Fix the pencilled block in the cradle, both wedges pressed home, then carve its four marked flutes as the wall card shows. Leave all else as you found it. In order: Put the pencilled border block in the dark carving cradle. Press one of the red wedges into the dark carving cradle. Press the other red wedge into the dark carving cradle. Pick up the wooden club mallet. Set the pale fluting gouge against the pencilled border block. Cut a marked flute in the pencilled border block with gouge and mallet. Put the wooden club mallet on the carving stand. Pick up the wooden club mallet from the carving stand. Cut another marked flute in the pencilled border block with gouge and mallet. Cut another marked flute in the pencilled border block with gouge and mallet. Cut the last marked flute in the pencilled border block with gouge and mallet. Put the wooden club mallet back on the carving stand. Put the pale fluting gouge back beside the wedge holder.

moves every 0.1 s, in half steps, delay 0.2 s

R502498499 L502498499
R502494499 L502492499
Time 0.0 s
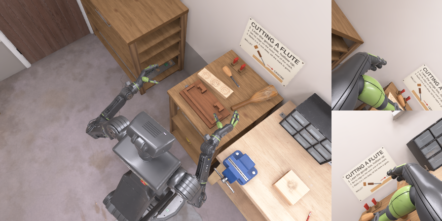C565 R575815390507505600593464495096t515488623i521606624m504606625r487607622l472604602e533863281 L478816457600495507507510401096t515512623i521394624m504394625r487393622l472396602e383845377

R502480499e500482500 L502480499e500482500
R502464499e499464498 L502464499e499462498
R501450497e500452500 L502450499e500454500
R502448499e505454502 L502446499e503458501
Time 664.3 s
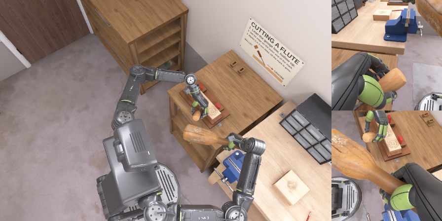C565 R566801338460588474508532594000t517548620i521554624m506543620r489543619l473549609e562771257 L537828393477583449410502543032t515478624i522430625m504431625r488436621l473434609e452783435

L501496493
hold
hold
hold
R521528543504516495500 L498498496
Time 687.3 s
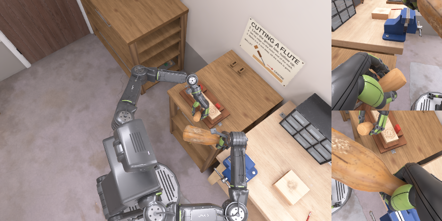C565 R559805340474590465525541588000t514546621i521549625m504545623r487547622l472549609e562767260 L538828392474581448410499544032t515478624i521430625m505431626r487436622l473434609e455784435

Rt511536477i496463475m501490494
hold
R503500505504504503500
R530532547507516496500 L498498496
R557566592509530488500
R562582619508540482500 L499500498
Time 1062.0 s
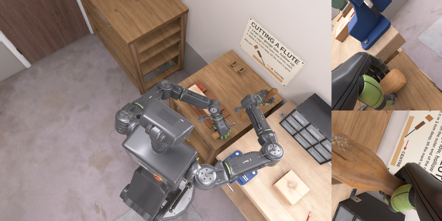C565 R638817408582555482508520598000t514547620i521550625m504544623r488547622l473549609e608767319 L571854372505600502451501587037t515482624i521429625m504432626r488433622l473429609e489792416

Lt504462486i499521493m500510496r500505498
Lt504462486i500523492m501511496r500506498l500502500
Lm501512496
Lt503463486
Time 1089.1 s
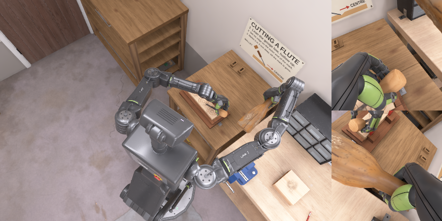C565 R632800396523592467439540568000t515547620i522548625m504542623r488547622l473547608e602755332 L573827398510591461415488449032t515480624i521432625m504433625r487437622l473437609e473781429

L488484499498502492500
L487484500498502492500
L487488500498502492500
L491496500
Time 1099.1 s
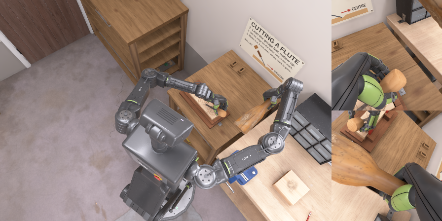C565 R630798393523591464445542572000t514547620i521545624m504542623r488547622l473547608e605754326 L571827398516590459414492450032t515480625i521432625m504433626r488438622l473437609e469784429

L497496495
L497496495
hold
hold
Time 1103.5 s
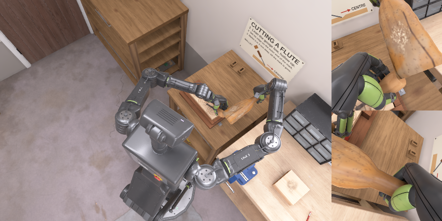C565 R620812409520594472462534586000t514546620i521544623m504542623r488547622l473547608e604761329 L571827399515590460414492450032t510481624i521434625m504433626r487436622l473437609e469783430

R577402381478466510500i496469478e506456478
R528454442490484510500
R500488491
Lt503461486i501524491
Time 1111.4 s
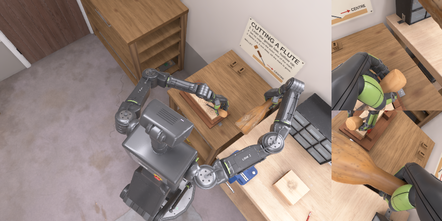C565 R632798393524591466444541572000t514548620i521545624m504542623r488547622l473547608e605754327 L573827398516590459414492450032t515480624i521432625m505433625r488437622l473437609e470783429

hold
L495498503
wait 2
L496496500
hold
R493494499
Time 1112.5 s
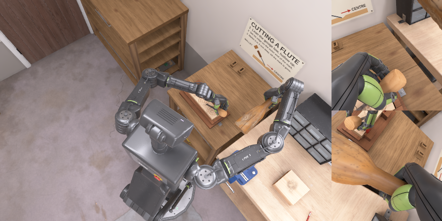C565 R631800396523592467447540574000t514548620i521545624m504542623r488547622l473547608e604755328 L572827398515590459414492450032t515480624i521432625m505433625r488437622l473437609e469783429

R483504516504506503500e499504503
R561420403481468510500i496471480e507458483 Lt510461487i500521492r500506498
R589396370475462509500 Lt512460487i500518494m500510496r500506498
R548438417485478510500i496468478 Lt507460486i499519493
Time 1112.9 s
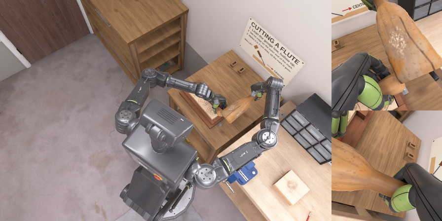C565 R621813413522594474458533584000t514547620i521543623m504542623r488547622l473548609e602762333 L571828400515590459414492450032t506481623i520435625m505433625r488434622l473437609e469784429

R506480477i496468477
Lt504461486i499521493
hold
R494492497496500502500 Lt503461486
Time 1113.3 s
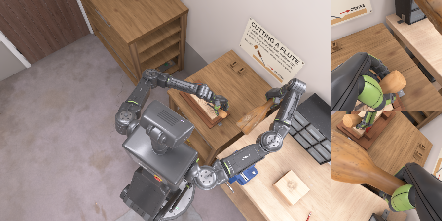C565 R634800395524592469443539572000t514548619i521545624m504542623r488547622l473547608e603755330 L573827397515590459414492450032t512480624i520433625m505433625r487436622l473437609e470784429

R495492491
hold
Lt503461487
hold
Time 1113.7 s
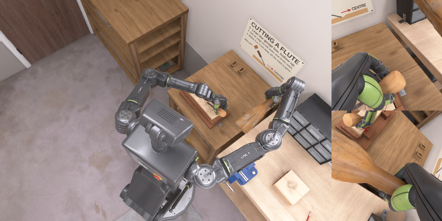C565 R634799396525592469443540572000t514548619i521545623m504542623r488547622l473547608e603755330 L572827399516590459414492450032t510480624i520433625m505433625r487435622l473437609e469784429

R490494499
R488494502
R488494502 L496496500
hold
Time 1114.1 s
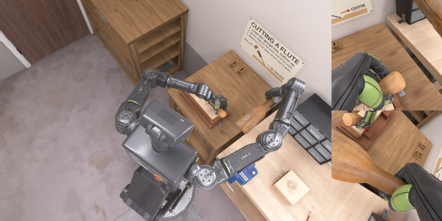C565 R634799396525592469443540572000t514548619i521545623m504542623r488547622l473547608e603755330 L572827398515590459414492450032t508480624i520434625m505433625r487434622l473437609e470784429

hold
hold
L496490497496496502500t504462487
L496486497493490504500
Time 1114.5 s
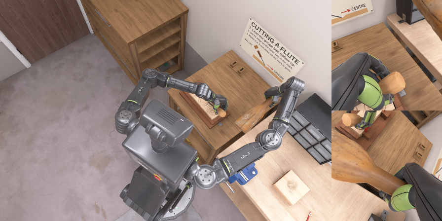C565 R634800397525592469443540572000t514548619i521545623m504542623r488547622l473547608e603755330 L572827399516590459414492450032t507480624i520434625m505433625r487434622l473437609e469784429

L496486497492486507500
L496492497492486507500
L496494497492486507500
L496494497494488506500
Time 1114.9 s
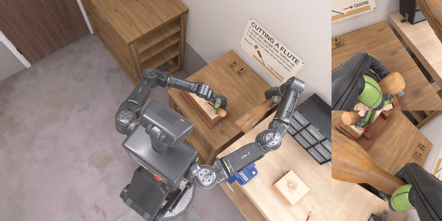C565 R634800397525592469443540572000t514548619i521545623m504542623r488547622l473547608e603755330 L572825398516589456417488445032t506480624i520434625m505433625r487434622l473437609e470783429

L496498497
L496504497498498501500
hold
L497500499
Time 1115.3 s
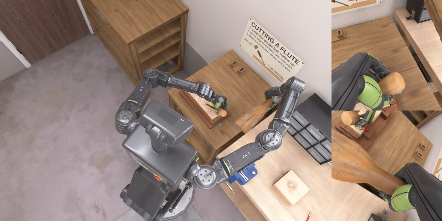C565 R634800396525592469443540572000t514548619i521545623m504542623r488547622l473547608e603755330 L572825398516587454422482440032t505480623i520434625m505433625r487433622l473437609e471783429

hold
hold
R460520535504514503500
R429548575511528499500 L496498497
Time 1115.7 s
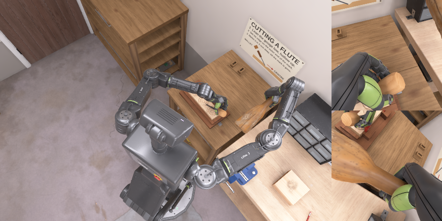C565 R634800397525592469443540572000t514548619i521545623m504542623r488547622l473547608e603755330 L572826398516587453423482439032t505480623i520434625m505433625r487433622l473437609e472783429

R414566598515536499500
R433554582515532499500e489528522
R502480483494496506500e500488500
R577400386474462512500t514535477i496471480e503450489 Lt516462489i501516494m500511496r502510497
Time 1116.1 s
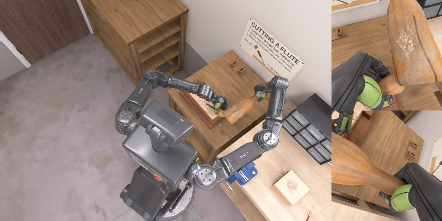C565 R621811412522594473459535584000t514548620i521544623m504542623r488547622l473547608e602760333 L572827398515587454423481439031t501480623i520436625m505433625r487432622l473437609e471783429

R581402384478464510500i496469478e501454493
R531452440488482511500e494480506
R498486488 Lt511461487i498518493r500506498l500501499
R492492502
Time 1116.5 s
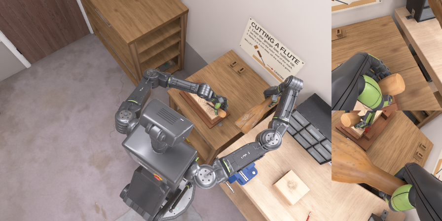C565 R633798396526591468442541570000t514549619i521545624m504542623r488547622l473547608e603754330 L573826397516587454422482440032t504481623i522436625m505433625r488433622l473437609e472783429

hold
R493494495496502502500
hold
hold
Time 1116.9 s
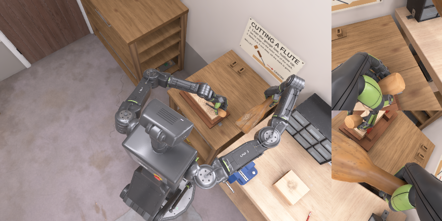C565 R633798397525591466442542570000t514549619i521545624m504542623r488547622l473547608e602753333 L572826398516587453423481439032t505480623i520435625m505433625r488433622l473438609e471783429

hold
hold
R462528534508520502500 L496498502
R433564570518540499500
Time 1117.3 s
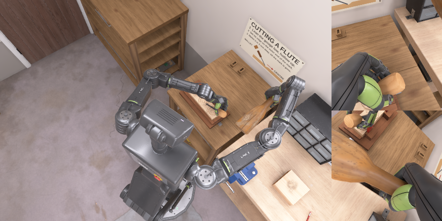C565 R634798396525591466443542570000t514549619i521545624m504542623r488547622l473547608e602753332 L573826397516587453423482440032t505480623i520435625m505433625r488433622l473438608e472783429

R418578592522546499500 L498500496
R435556578518534499500 Lt510461487i500520493
R506478478494494506500e501488497
R576402384476462511500i496472479e507448480 Lt519461488i500516494
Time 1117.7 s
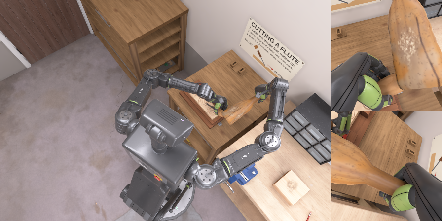C565 R622811410521594473462534586000t514548619i521544623m504542623r488547622l473547608e604760330 L572827398515587454423481439031t501480623i520436625m504433625r488432622l473438608e472784428

R576404384480466509500i496469478
R530452441490484510500
R499486489 Li498521492r500504499
hold
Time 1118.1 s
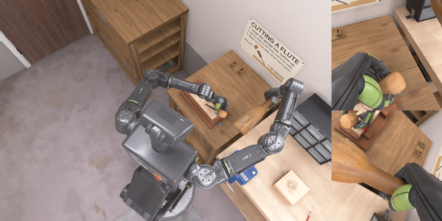C565 R633799394524591467445541573000t514549619i521545624m504542623r488547622l473547608e605754327 L573826397516587454422482440032t508480624i522434625m505433625r488434621l473438609e472784428

hold
L496496500t507461486i500522492
hold
hold
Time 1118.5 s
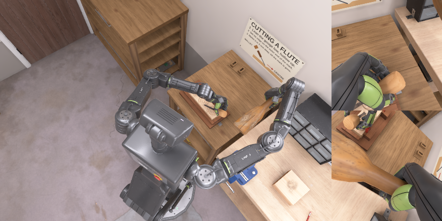C565 R633799395524591467445541573000t514549619i521545624m504542623r488547622l473547608e604754328 L572827398516587453423481439032t509480624i520433625m504433625r488435621l473438609e472784428

R496494493 L498496496
R496494493 L498496496
R494494494496500505500 Lt506461487
hold
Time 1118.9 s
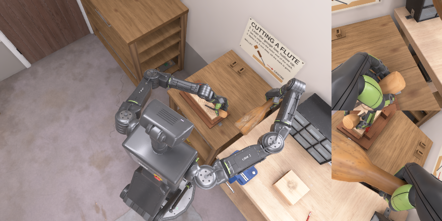C565 R634798394524591467445541573000t514549619i521545624m504542623r488547622l473547608e604754327 L573826397516587453423482440032t509480624i520433625m504433625r488435621l473438609e472784428

hold
L497492499500502500500
L496488500500506500500
L496490502500508500500e504486503
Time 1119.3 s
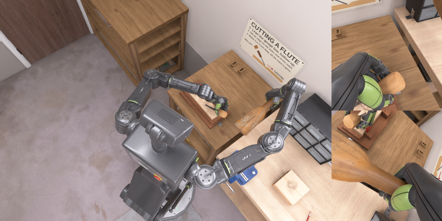C565 R634799393524591466445541573000t514549619i521545624m504542623r488547622l473547608e604754327 L573826397516587453422482440032t508480624i520434625m504433625r488434622l473438609e472784428

L496494502498508501500e503490501
L496496502498508501500
L496498500500508500500
L496502500t506462487
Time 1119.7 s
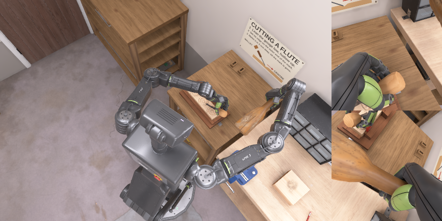C565 R634799393524591466445541573000t514549619i521545624m504542623r488547622l473547608e604754327 L573825397513587452419481444032t507480624i520434625m504433625r488434622l473438609e472782429

L496504500500502500500
L496504500
hold
hold
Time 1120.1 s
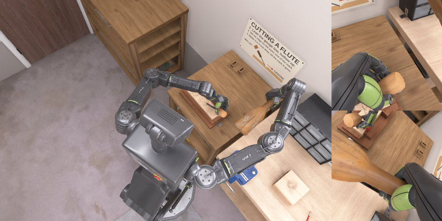C565 R634799393524591466445541573000t514549619i521545624m504542623r488547622l473547608e605754327 L573826397511587451418480447032t506480623i520434625m504433626r488434622l473438609e472782429

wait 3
L494496501
L495498503
hold
hold
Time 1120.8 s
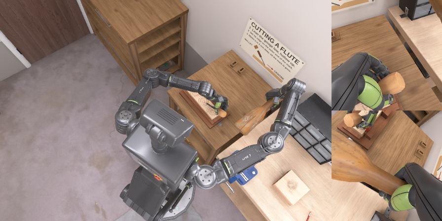C565 R634799393524591466445541573000t514549619i521545624m504542623r488547622l473547608e604754327 L572826398511587451418480447032t506480623i520434625m504433626r488433622l473438609e472782429

L496496497
hold
L494492494
L490488490
L491494491
L494502494
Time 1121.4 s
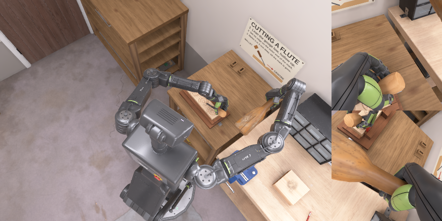C565 R634799393524591466445541573000t514549619i521545624m504542623r488547622l473547608e605754327 L572826397511587451418480447032t506480623i520434625m504433626r488433622l473438609e472782429

L495504496
hold
hold
hold
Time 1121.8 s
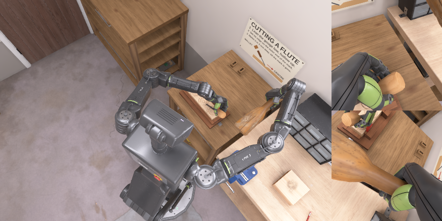C565 R634799393524591466445541573000t514549619i521545624m504542623r488547622l473547608e605754327 L572826396511587451418480447032t506480623i520434625m504433626r488433622l473438609e471783429

R462524532505522502500
R431556567515542499500 L496498497
R420572591521546498500
R438554579517534498500e493528517
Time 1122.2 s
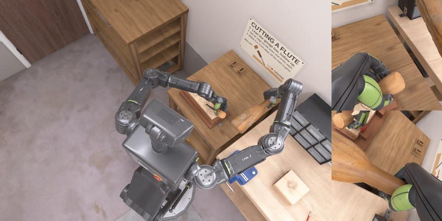C565 R629803398521592468453538580000t514549619i521545624m504542623r488547622l473547608e605755327 L572826396511587451418480447032t506480623i520434625m504433626r488433622l473438609e471783429

R506476478494494506500e501488497
R571402382475462513500i496471480e509454475 L503490489t517462489i500518493
R574406381479466511500i496469478l500499500
R528456442490484510500t513533478
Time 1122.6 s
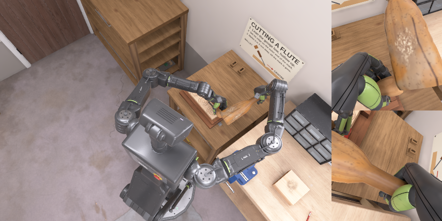C565 R625806402521593469459537583000t514549619i521545624m504542623r488547622l473547608e605760327 L571827397511587451418481447031t500480623i520437625m505433625r488431622l473437609e471783429

hold
hold
R490492503 Lt511460487r500504499
hold
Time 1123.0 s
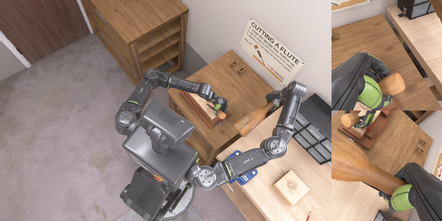C565 R633798391522591466448540575000t514549619i521545624m504542623r488547622l473547608e606754323 L572827395511587452418480447032t505481623i521435625m505433625r488433622l473438609e472783429

hold
hold
R495494496 L498496496
L498496496
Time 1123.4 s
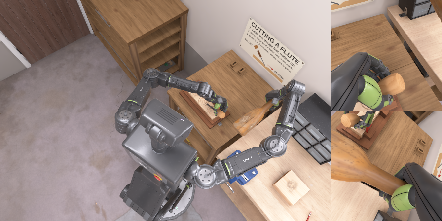C565 R633798391522591466449541575000t514549619i521545624m504542623r488547622l473547608e606754323 L572827396511587451418480447032t505481623i521435625m505433625r488433622l473438609e471783429

hold
Lt512460487i499520492
hold
L496498497
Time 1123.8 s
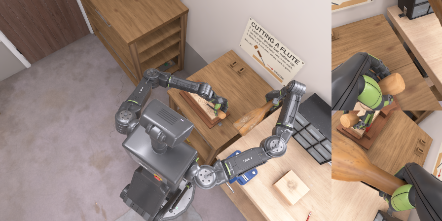C565 R633798391522591466449541575000t514549619i521545624m504542623r488547622l473547608e606754323 L572826396511587451418480447032t505481623i521435625m505433625r488433622l473438609e472783429

R496494497497502504500 L496494497
R499496503500502500500 L493488495501502502500
R503496510502504495500 L489476492503504501500
R510498519504508486500 L486464487502506499500
